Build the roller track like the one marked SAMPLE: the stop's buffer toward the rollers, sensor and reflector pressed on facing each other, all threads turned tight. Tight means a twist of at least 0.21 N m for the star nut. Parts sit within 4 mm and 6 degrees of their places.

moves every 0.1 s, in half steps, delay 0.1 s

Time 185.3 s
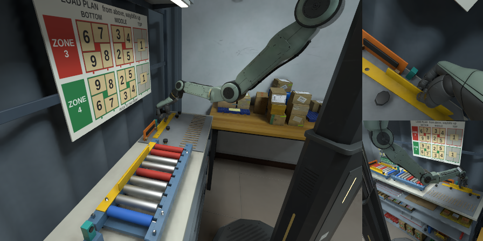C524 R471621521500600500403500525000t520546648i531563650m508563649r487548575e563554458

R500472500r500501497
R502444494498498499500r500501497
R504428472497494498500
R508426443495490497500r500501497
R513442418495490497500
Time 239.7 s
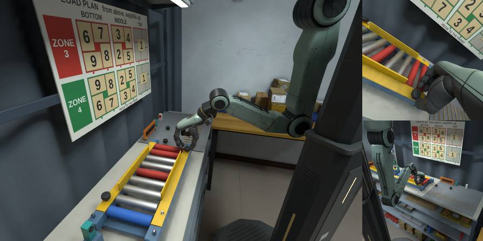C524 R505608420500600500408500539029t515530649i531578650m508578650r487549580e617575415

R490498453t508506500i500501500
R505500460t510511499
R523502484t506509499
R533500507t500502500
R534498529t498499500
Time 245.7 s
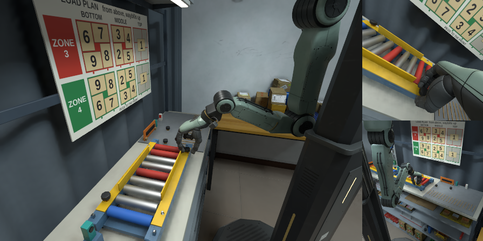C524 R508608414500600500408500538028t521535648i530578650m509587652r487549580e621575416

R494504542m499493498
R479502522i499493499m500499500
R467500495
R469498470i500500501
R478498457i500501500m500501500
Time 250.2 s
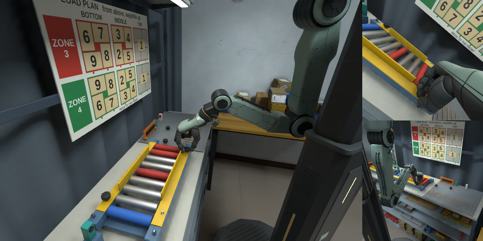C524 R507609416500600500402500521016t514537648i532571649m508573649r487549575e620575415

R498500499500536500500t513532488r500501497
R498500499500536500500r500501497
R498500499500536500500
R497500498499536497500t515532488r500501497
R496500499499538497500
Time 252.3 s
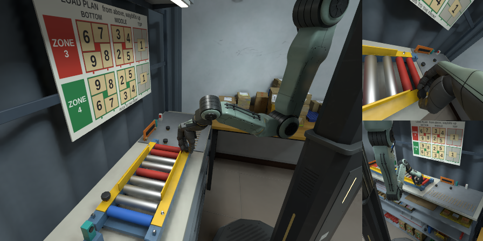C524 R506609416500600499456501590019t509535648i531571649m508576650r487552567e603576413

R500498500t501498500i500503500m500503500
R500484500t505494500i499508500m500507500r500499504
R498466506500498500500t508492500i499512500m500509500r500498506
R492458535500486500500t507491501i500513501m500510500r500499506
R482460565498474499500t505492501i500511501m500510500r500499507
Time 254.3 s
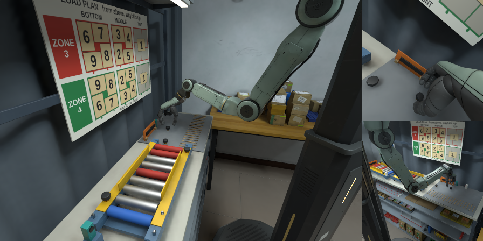C524 R481614495501600499404501527050t519522649i530591650m508591650r487549580e578569438

R495508516501498503500
hold
hold
hold
R498502499
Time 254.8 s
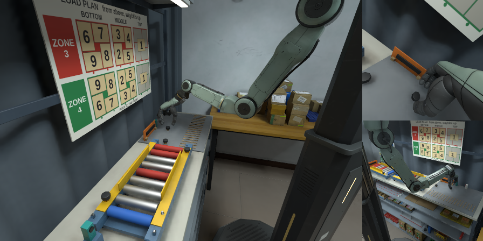C524 R480615498500600500403500525050t519522649i530591650m508591650r487549580e576567441

hold
hold
hold
R501510498t500503500i500496500m501497500
R501522498t500507500i500493500m501494500
R501528498501500498500t500509500i500490500m500491500
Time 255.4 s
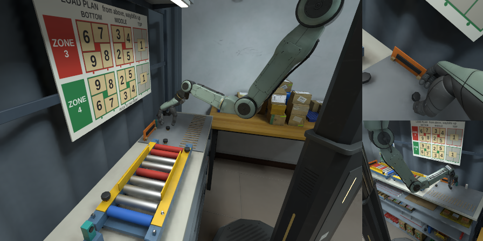C524 R479616498500600500403500525049t519522649i530590650m508590650r487549580e576567441

R501528498t500511500i500490500m500490500
R501524498t500511500i500489500m500489500
R500516500t500510500i500494500m500489500
R500508500t500503500i500494500m500495500
Rt500502499i500498499m500499499
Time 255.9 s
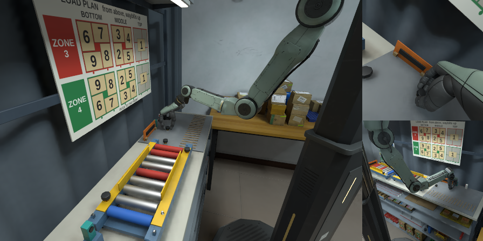C524 R479623497500600500403500525020t520536649i531575651m508576650r487549580e577567441

Rt500507497i499496498m500498498r500500497
Rt501513496i499495498m499495497
Rr500500496
Ri499494498r500500497
Rt501512497m500495498r500500497
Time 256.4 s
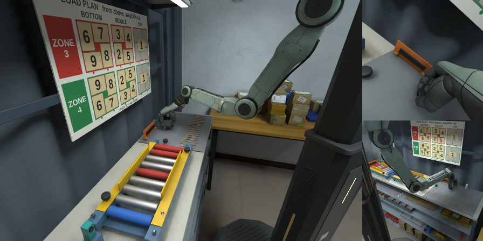C524 R480623497500600500403500525019t520536648i531573650m508575649r487549576e577567440

Rr500500497
hold
Rr500501497
hold
Rr500501497
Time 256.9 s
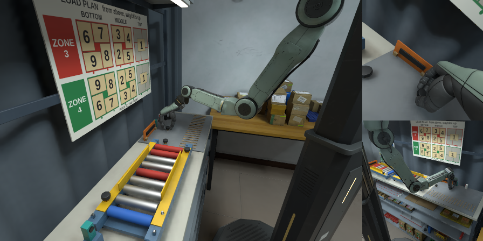C524 R480623497500600500403500525019t519536648i530573650m508575649r487549572e577567440

R501500498
R497488486r500501498
R492472471t501510497i500495499m500496499r500501498
R486462445t501508498i500496499r500501499
R480458420
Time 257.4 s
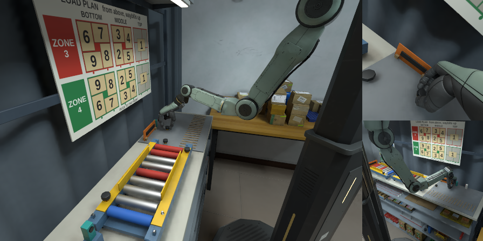C524 R479620494500600500403500525019t519536648i531573650m508575649r487551568e577568439

R475456407t501509498
R475456403t501510497m500495498
R473456402500498500500t501511497i499494498m500494498
R474460400t501512497
R476464398
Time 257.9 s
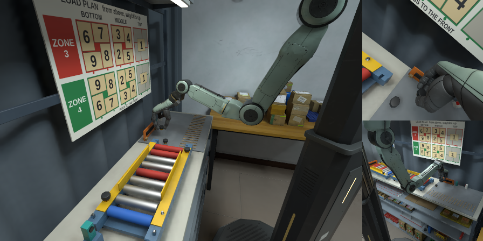C524 R473609472500600501403500525019t520537648i531573650m508576650r487551568e578570430

R477466397
R477470397
R477476397497502501500
R477490404
R481504416
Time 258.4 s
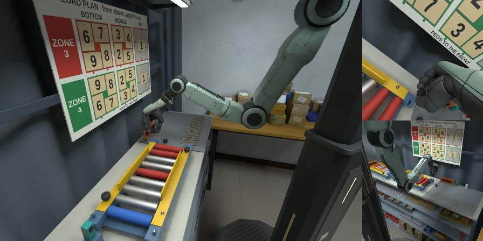C524 R465599441500600501403500526018t520537648i531573650m508576650r487551568e575570421

R488520445
R494528472
R500520493t501510498i499495499m500495498
R500506500t501508498i499496499m500496498
hold
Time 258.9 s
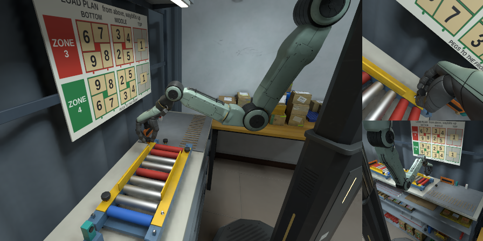C524 R462604428500600500403500526019t520537648i531573650m508576650r487551568e575570418

hold
hold
R500502500
R501504498
R501506498
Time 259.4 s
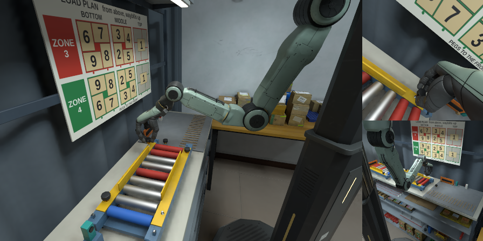C524 R462604428500600500403500526019t520536648i531573650m508576649r487551568e575570418

R501508498
R500510500
R500512500
R500512500
R500510500
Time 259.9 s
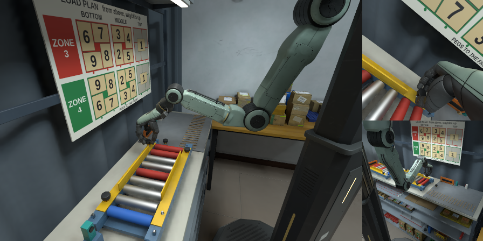C524 R462606428500600500403500526019t520536648i531573650m508576649r487551568e575570417

hold
Rt501511497i499496499m500496499
R500500500t502513497i499495499m500495499
R500500500
hold
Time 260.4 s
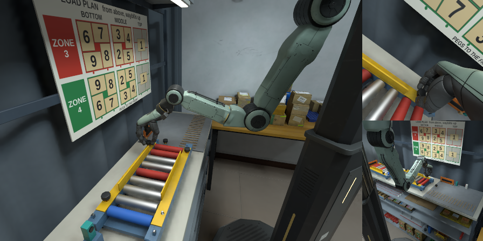C524 R462607428500600500403500526019t520536648i531573650m508575649r487551568e576570417

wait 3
R499502502t501506498i499497499m500497499
R497502501t500501500i500501500m500500501
R493502481t500499500m500501500
R492502464i500501500
R507502478i500502500m500501499
R526500505t500499500
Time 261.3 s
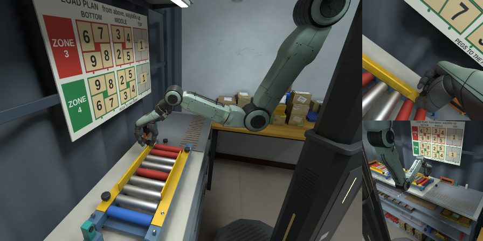C524 R461607424500600500403500526021t520535649i531573650m509577650r487551568e575570416

R528498530t500498500i500503500m500501499
R522502547i500502500
R504504548m499492497
R490504541i498494499m499493498
R477502516i498491498m500498500
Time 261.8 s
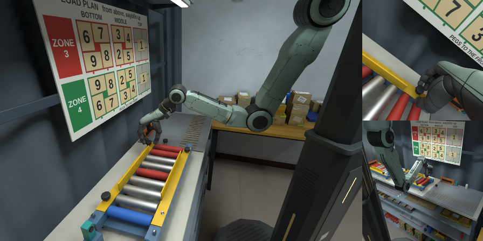C524 R464607429499600500403499525030t520534648i533584651m509581650r487551568e578571418

R469500489
R473500468i500502500m500501501r500498505
R484500454t502502500r500498506
R498500451t507506500
R511500462t510511499i500502500
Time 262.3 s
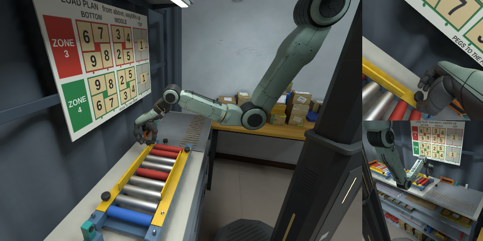C524 R459607430501600500403501526032t512527649i531577650m508578650r487550571e572569418

R524502485500500500500t505508499i500501500
R533500512t500501500r500499503
R529498536r500499504
R520502546t498498500
R504504545m499490497
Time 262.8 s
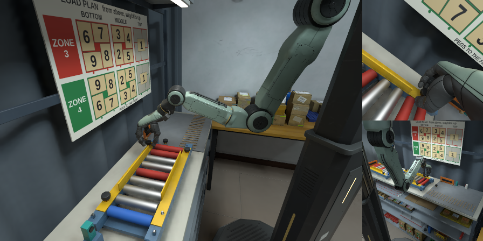C524 R463607425500600500403500525028t521535648i531579650m509586652r487549575e578571417

R488504537i499494499m499493498
R476502515i498493499m500499500
R469500492r500500501
R473500468i499500500m500502500
R484500454i500501500m500501500r500500501
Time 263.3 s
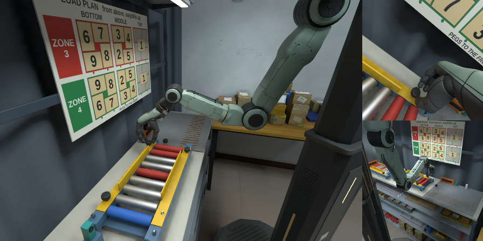C524 R460608432500600500403501525027t518532649i530578650m508578650r487548578e574570419

R498500451t507506500i501501500r500500501
R511500462t510510500
R523500486t506509499
R534500510t501502500
R529500533t498499500
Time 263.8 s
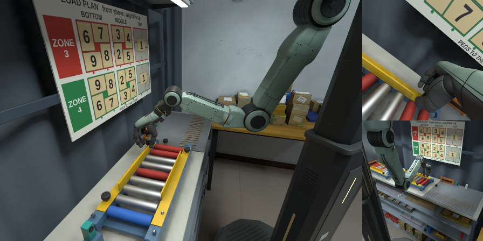C524 R461608423500600500403500525024t521535649i531579650m508579650r487548579e575570416

R520502546
R504504545t499498500m499491498
R488504537m499493498
R476504515i498493499m500499500
R469500492
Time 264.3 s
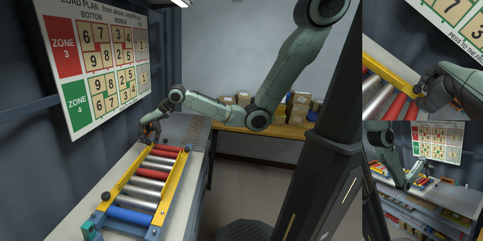C524 R463608432500600500403500525026t520534649i531580650m508578650r487548579e577571419

R475498469i500499500r500500501
R484498454i500501500m500501500
R498500451t507506500
R511500462t509511499
R523500486
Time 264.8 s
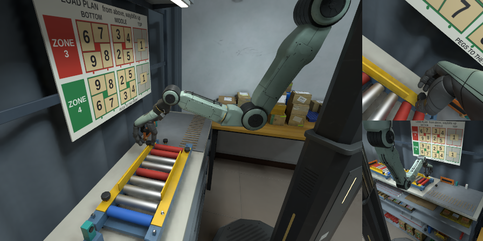C524 R459608425500600500403500525031t517529649i531578650m508578650r487548580e573569417

R532500509t500501500
R529500533
R520502546t498498500
R504504545t499499500m499491498
R489504538m500493498
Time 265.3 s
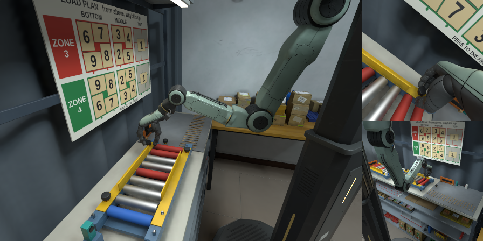C524 R464607428499600500403499525030t520534649i532584651m508583651r487548580e578571418

R476504515i499493499m500499500
R469500492m500501500
R475500469i500499500
R484500454i500501500
R498500451t507506500
